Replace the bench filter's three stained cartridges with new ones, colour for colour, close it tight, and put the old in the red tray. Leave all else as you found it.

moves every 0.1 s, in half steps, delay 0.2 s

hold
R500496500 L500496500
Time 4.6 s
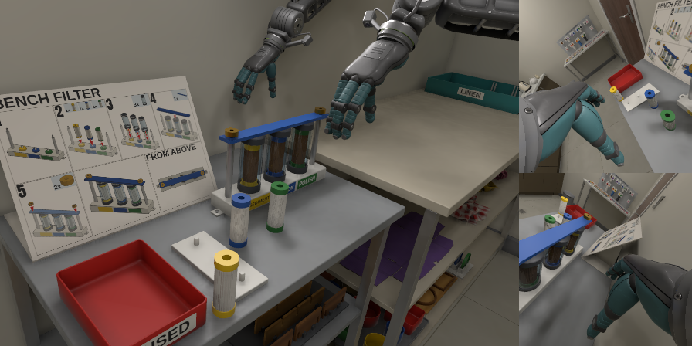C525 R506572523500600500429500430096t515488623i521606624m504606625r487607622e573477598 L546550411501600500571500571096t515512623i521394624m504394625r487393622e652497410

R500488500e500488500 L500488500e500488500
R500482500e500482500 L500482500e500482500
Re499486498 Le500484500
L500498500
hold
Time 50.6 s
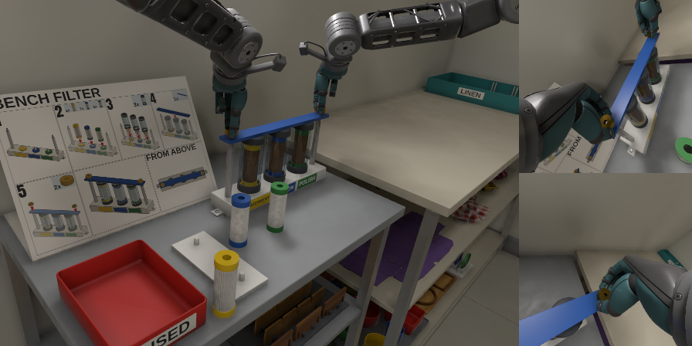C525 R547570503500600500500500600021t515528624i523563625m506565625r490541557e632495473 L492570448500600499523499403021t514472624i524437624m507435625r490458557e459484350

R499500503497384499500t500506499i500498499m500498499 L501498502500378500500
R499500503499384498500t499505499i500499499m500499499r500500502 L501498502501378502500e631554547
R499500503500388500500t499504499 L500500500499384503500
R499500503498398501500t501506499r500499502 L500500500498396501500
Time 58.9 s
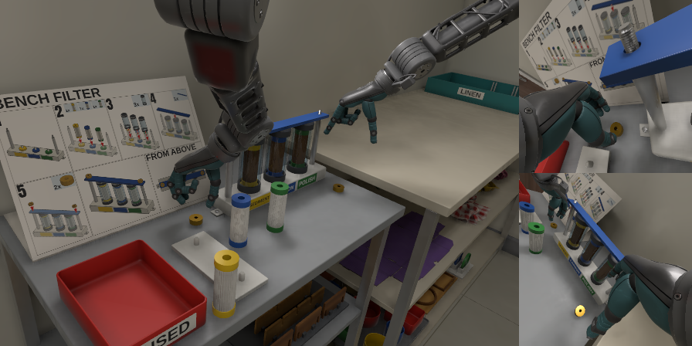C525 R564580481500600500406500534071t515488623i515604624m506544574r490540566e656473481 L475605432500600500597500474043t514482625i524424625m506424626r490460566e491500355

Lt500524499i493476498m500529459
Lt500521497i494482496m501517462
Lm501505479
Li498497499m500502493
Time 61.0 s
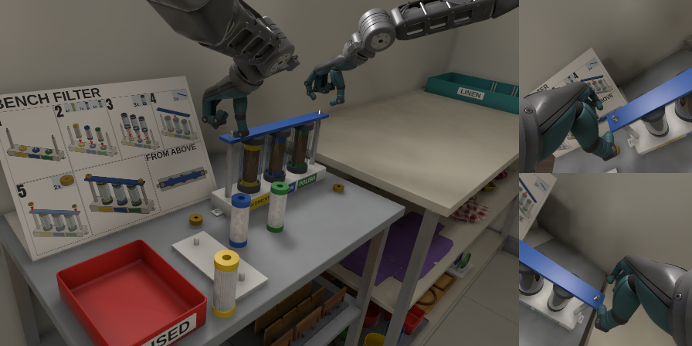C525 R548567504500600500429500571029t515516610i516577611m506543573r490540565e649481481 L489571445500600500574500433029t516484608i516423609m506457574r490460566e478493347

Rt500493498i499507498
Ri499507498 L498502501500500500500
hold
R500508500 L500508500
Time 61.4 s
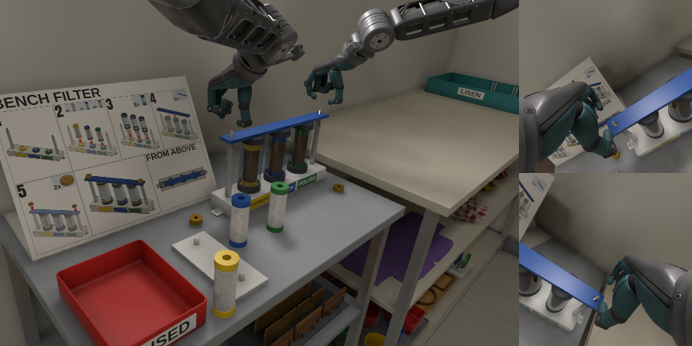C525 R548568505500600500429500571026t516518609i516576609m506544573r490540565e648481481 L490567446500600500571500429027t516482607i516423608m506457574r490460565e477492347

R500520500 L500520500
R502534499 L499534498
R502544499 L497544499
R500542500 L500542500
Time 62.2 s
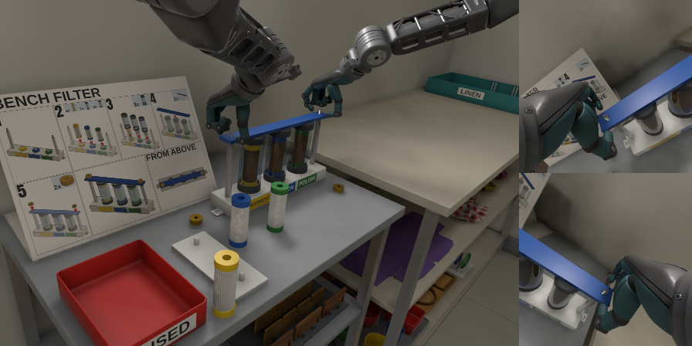C525 R548577505500600500429500571030t516516607i516578608m506544574r490540566e645485478 L490577447500600500571500429029t516484607i516422608m506457574r490460566e479494349

hold
Rt502512499i502488500 L500500500t502488499i502512500
hold
Rt501510500i501488500 Lt501490500i501512500
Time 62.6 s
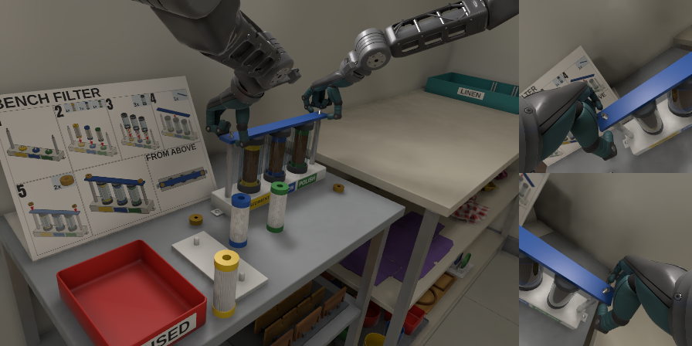C525 R548578505500600500429500571029t516516607i516577608m506544574r490540566e645485478 L490578446500600500571500429028t516483607i516423608m506457574r490460566e480495349

Rt500499500i500499499 Lt500502500i500501499
Rt500500498i501496497m500500498r500500498 Lt500500498i501504497m500500498r500500498
Rt500504497i501494496m500500497r500500497 Lt500496497i501506496m500500497r500500497
R499496498t500506498m500500497r500500497 L500496500t500494498m500500497r500500497
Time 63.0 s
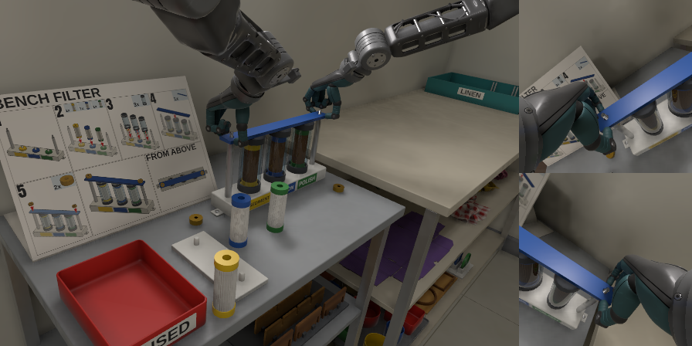C525 R548578505500600500429500571020t516522607i517570608m506544574r490540566e645485478 L490578446500600500571500429020t517478607i517430608m506457574r490460566e480495349

R499488498t500506499i501492498m500500497r500500497 L500486500t500492498i501509497m500500497r500500497
R500478500t501507498m500500497r500500497 L500478500m500500497r500500497
R500472500m500500497r500500497 L500472500m500500497r500500497
R500470500i502491497m500500497r500501497 L500470500m500500497r500500497e488494496
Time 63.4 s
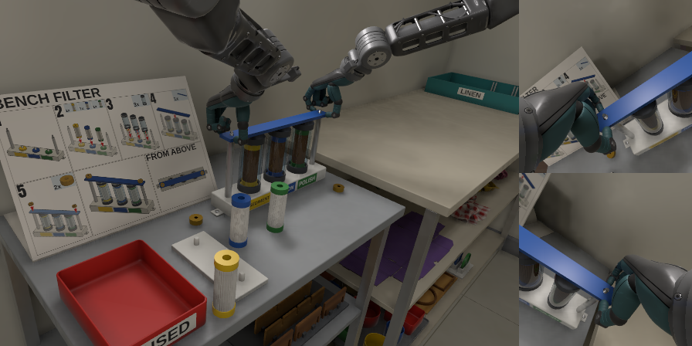C525 R548577504500600500429500571019t516522607i517569608m506544570r490540562e645485478 L490576446500600500571500429018t516477606i517431607m506456570r490459562e479494349

R498468501 L501468502
R498474501i501491497m500500497r500501497 L501474502m501500497r500499498
R500486500
Rm500500497r500501498
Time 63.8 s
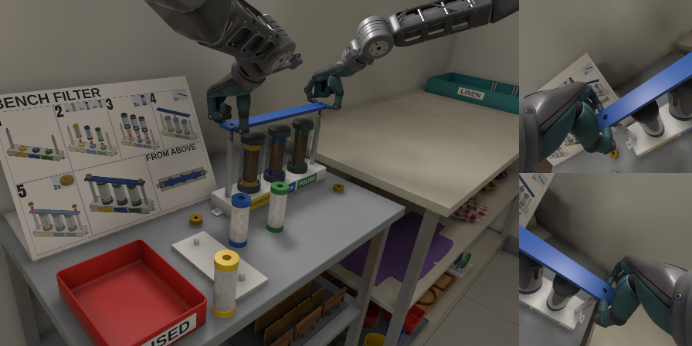C525 R548570505500600500429500571019t517523607i518569608m506544566r490541558e647483479 L490571446500600500571500429018t516477606i517431608m506456566r490459558e478493348

Lm500499498r500499499
hold
R501500497 L501500497
R511500483 L511500483r499499499
R523500464e515486478 L523500464
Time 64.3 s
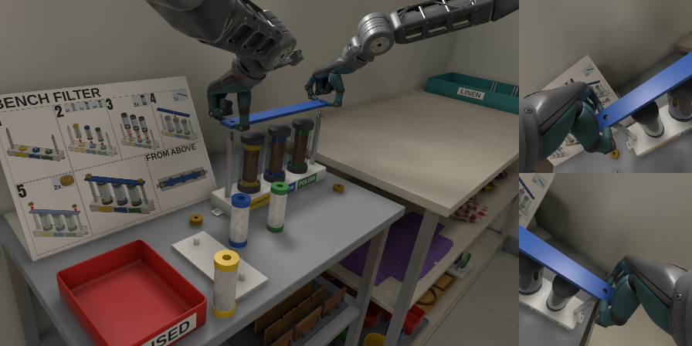C525 R548570504500600500429500571019t517523607i517569608m506544563r490542556e648482479 L490570446500600500571500429018t516477606i517431608m507455563r490458557e477493347

R540500435e528474458 L543500436
R555502415e535464439 L555500417
R563506401e535458424 L563506403
R563514401e529460420 L563512403
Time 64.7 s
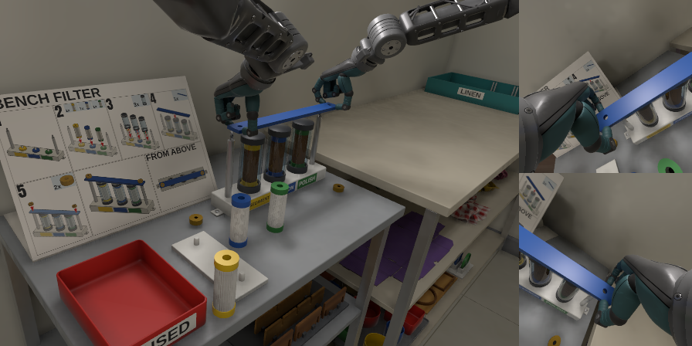C525 R554569496500600500429500571019t517523607i517569608m506544563r490542556e651479475 L496570438500600500571500429018t516477606i517431608m507455563r489457556e479491343

R557532410e514470421 L560532411
R551554416e498484422 L555554417
R542576432e480504431 L544576433
R532594446e467522442 L535592449
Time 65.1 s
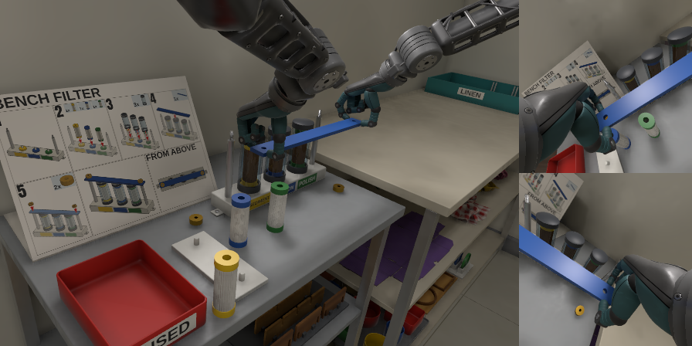C525 R566574477500600500429500571019t517523607i517569608m506544563r490542556e657472460 L508574418500600500571500429018t516477606i517431608m507455563r489457556e482485332

R524604460e455538457 L527604463
R521608463e448546474 L524608466
R520608465 L525608468
R518608468 L522606471
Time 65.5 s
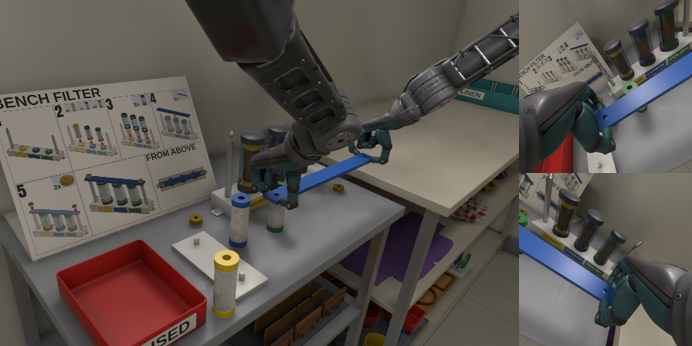C525 R573593466500600500430500571019t516523607i517569608m506544563r490542556e651475447 L515593408500600500571501429018t516477606i517431608m507455563r489457556e489487333

R515602476 L518600479
R509590484 L511590488499502498500
R502564495 L507564495
R500540500t500505498i501493497m500501500r500501500 L501538502t501495498i501507498
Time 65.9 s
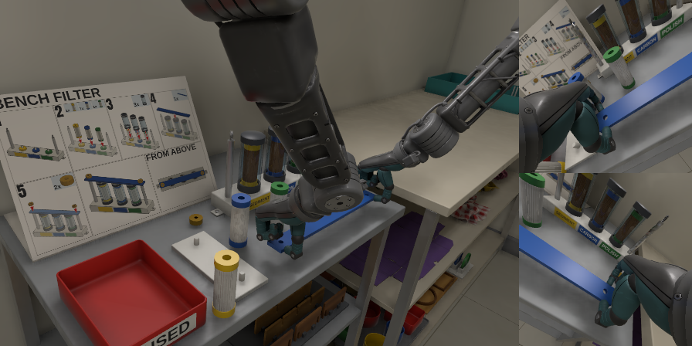C525 R577615459500600500430500571019t516523607i517569608m506544563r490542556e640486449 L518614402500600501571501429018t516477606i517431608m507455563r489457556e497494342

R499518503t500502499i500497499r500501500 L501516504t500498499i500502499
Rt500499500i500501500m500499500r500499500 Lt500501500i500499500
Rt500496500i500503501m500499500r500499500 Lt499504500i499497500
Rt498494501i499505501 Lt497506500i499495500
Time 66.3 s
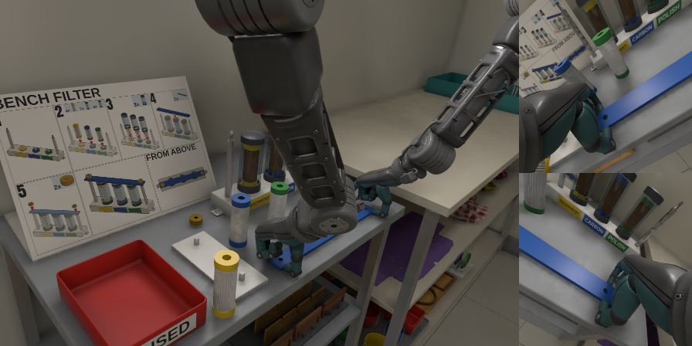C525 R577622459500600500430500571019t516523607i517570608m506545563r490543556e632492453 L519622401500600500570500429019t516477606i517430607m507455563r489457556e501498348

Rt498493501i499509501m500500505r500499504 Lt499507500i499492500m500501505r500502504
Ri499509500m500500506r500499505 Lt501503500i499493500m500502507r500501505
Rt499495500i499508500m500500506r500500506 Li499495500m500501507r501501505
R503498503t501495501i499505500m500500506r500499506 Lt502501500i500496500m499500506r501501505
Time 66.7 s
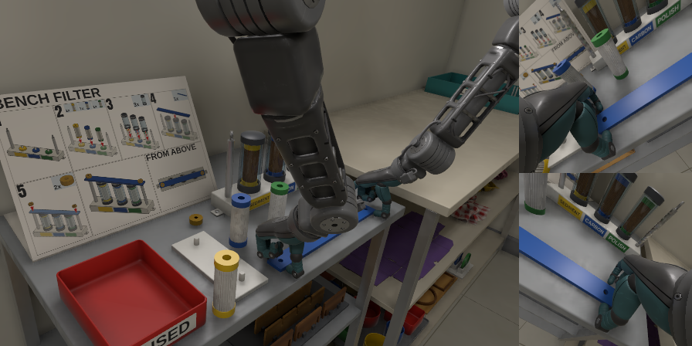C525 R577622458500600500430500571027t514517607i516575608m506543566r490541558e632492453 L519621402500600501570500429028t514483607i516424607m507456566r489458558e501498349

R503478503t502494501m500500505 L500486500r500501505
R501454504i500499500r500499503 L500464500i500498501m500499503r500501504e480488473
R500440506t501502499i500497500 L499434498i500502501e469474454
R499442503t501504499 L497410499i500503500m500500501e464464441
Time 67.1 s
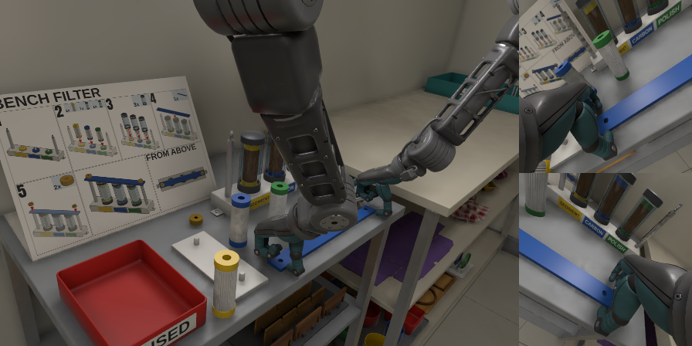C525 R577619458500600499430501571035t515512608i515582608m506543573r490540565e634492452 L519620402500600500570500429031t516484607i516419607m506457573r490459565e501498348

R499462503i500498500 L499398498e465458438
R500484500 L500398500e468460446
Rt500501500 L500418500e476468462
L500444500
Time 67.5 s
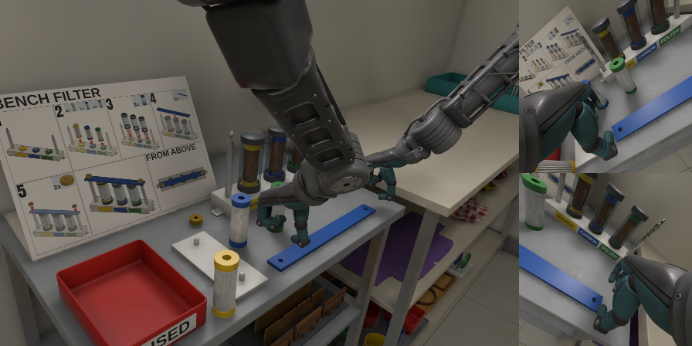C525 R577609459500600500430500571031t516515607i516578608m506543574r490540566e641485448 L519602402501600500570500429030t516484607i516422607m506457574r490460566e494491337

L500474500
hold
hold
L501500502
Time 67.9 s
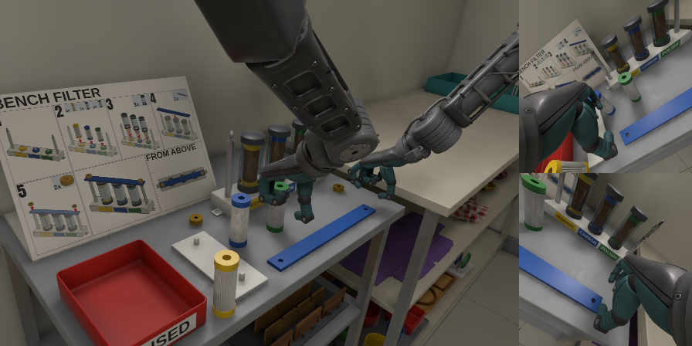C525 R577609459500600500430500571030t516516607i516578608m506543574r490540566e642484448 L519592402501600500570500429030t516484607i516422607m506457574r490460566e490486331

hold
Rt500500501i500501502m500500501
Rt501496508i501507510m499501512
Rt502487515i502517516m498509532
Rt499478514i505522513m499537546
Rt499479507i506515506m501559536
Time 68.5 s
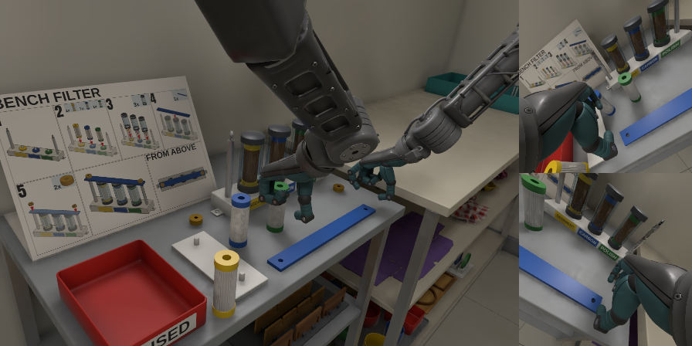C525 R577609459500600500430500571035t517513613i516584616m506543583r490540566e642484448 L519592402500600500570500429030t516484607i516422607m506457574r490460566e490486331

Rt500487501i506505501m502545516
Rt499493499i503503499m502528501
hold
hold
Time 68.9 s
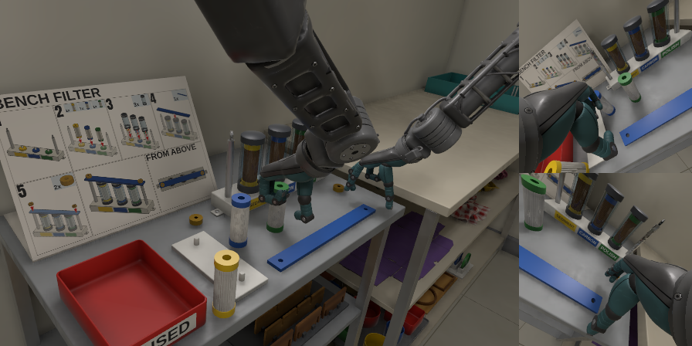C525 R577609459500600500430500571096t517490624i523603625m506599626r490540566e642484448 L519592402500600500570500429030t516484607i516422607m506457574r490460566e490486331

hold
Lt500500501i500499502
Lt501504508i500494510m500499511
Lt502513514i502483516m499487533
Lt498522514i504478513m499458546
